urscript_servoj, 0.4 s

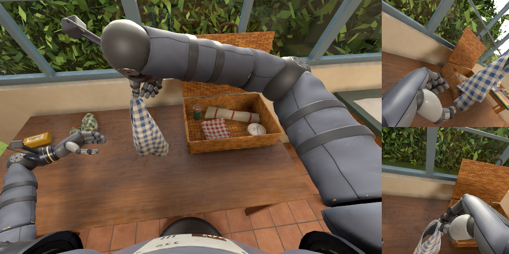R joints 92 -1 -74 101 52 -101 114, 474 156 458, 9 38 -92, 97 -25 -1, 0, tips 16 41 125, 23 51 126, 4 48 126, -12 47 122, -28 49 109. L joints -6 34 29 85 110 -84 -1, 424 366 239, -6 -96 -26, -100 6 0, 41, tips 15 -19 124, 21 -75 126, 4 -74 125, -13 -74 122, -28 -76 109. Torso joints 829. Base. Head 0 52. Camera 125 0 733, 62 0 -79, 0 -100 0
servoj([1.6089, -0.0157, -1.2828, 1.7595, 0.9127, -1.7644, 1.9979]) # right
rq_move(255) # right
set_thumb([0.016, 0.041, 0.125]) # right
set_index([0.023, 0.051, 0.126]) # right
set_middle([0.004, 0.048, 0.126]) # right
set_ring([-0.012, 0.047, 0.122]) # right
set_little([-0.028, 0.049, 0.109]) # right
servoj([-0.1076, 0.5895, 0.5008, 1.4913, 1.9157, -1.4581, -0.0261]) # left
rq_move(147) # left
set_thumb([0.015, -0.019, 0.124]) # left
set_index([0.021, -0.075, 0.126]) # left
set_middle([0.004, -0.074, 0.125]) # left
set_ring([-0.013, -0.074, 0.122]) # left
set_little([-0.028, -0.076, 0.109]) # left
set_torso([0.829])
set_base([0.000, 0.000, 0.0000])
set_head([0.0011, 0.9067])

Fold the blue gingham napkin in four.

servoj([1.7472, -0.0729, -1.4098, 1.6492, 1.0717, -1.8072, 2.1006]) # right
set_thumb([0.017, 0.060, 0.118]) # right
set_index([0.020, 0.039, 0.122]) # right
set_middle([0.005, 0.042, 0.123]) # right
servoj([-0.1078, 0.5918, 0.5024, 1.4958, 1.9171, -1.4578, -0.0209]) # left
set_ring([-0.013, -0.075, 0.122]) # left
set_base([0.000, 0.000, 0.0003])
